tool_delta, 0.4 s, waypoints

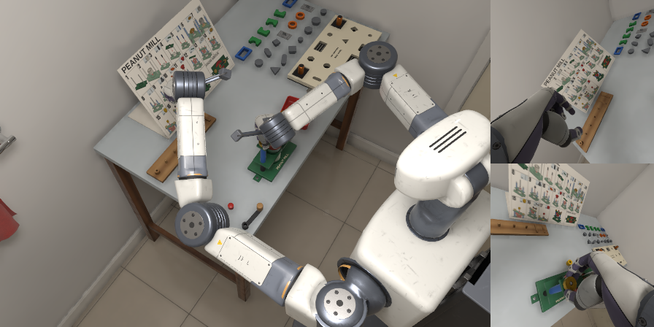R 30 1091 752, -1 100 0, -15 0 99, 22, tips 12 29 124, 24 65 125, 6 67 125, -10 43 56, -22 42 51. L -182 967 792, -1 100 0, 44 0 -90, 15, tips 15 -25 125, 15 -68 125, 6 -43 74, -10 -40 66, -21 -40 59. Base. Camera 1268, -2 85 53, 100 2 0

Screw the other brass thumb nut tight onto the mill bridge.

R499501500500500482485t510528489i497488496m500486494r500500500l501499501 L502500500500500500501t500500500i499500500m500500500r500500500l500500500 B500500500
